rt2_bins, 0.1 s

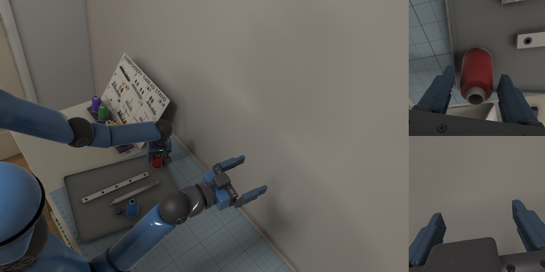R 614 -309 519, 98 -17 9, -17 -99 0, 94. L 654 153 63, 6 16 -99, -92 38 0, 59. Base. Camera 111 -554 1198, 52 45 -73, 77 -62 17

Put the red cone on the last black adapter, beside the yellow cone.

0 128 128 128 128 128 128 0 128 128 128 129 128 127 154 128 128 128
